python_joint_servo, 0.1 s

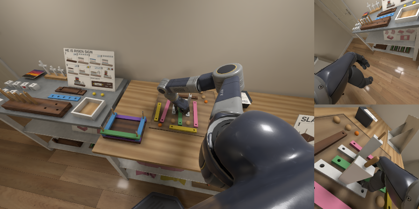R joints 53 88 -120 71 80 -94 153, 431 -461 24, 0 0 -100, -68 -73 0, 27, tips 15 26 124, 24 68 125, 7 69 126, -10 40 66, -21 39 59. L joints 87 56 -49 118 58 -102 12, 386 410 220, 0 0 -100, -99 -17 0, 32, tips 15 -23 124, 23 -70 125, 7 -70 125, -10 -40 66, -22 -39 59. Torso joints 578. Base. Head -34 46. Camera 99 -45 620, 57 -39 -72, -56 -83 0
right.servo_j([0.921, 1.535, -2.087, 1.232, 1.399, -1.641, 2.673])
right.gripper.move(0.027)
right.move_thumb(0.015, 0.026, 0.124)
right.move_index(0.024, 0.068, 0.125)
right.move_middle(0.007, 0.069, 0.126)
right.move_ring(-0.010, 0.040, 0.066)
right.move_little(-0.021, 0.039, 0.059)
left.servo_j([1.520, 0.982, -0.856, 2.055, 1.014, -1.777, 0.218])
left.gripper.move(0.032)
left.move_thumb(0.015, -0.023, 0.124)
left.move_index(0.023, -0.070, 0.125)
left.move_middle(0.007, -0.070, 0.125)
left.move_ring(-0.010, -0.040, 0.066)
left.move_little(-0.022, -0.039, 0.059)
torso.move(0.578)
base.move(0.000, 0.000, 0.000)
head.move(-0.600, 0.804)

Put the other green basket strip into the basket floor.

right.servo_j([0.926, 1.533, -2.087, 1.235, 1.397, -1.633, 2.672])
right.gripper.move(0.033)
right.move_thumb(0.015, 0.022, 0.124)
right.move_index(0.024, 0.071, 0.125)
right.move_middle(0.007, 0.076, 0.126)
right.move_little(-0.021, 0.039, 0.060)
left.servo_j([1.519, 0.983, -0.855, 2.055, 1.015, -1.778, 0.219])
left.move_middle(0.006, -0.071, 0.125)
left.move_little(-0.021, -0.039, 0.058)
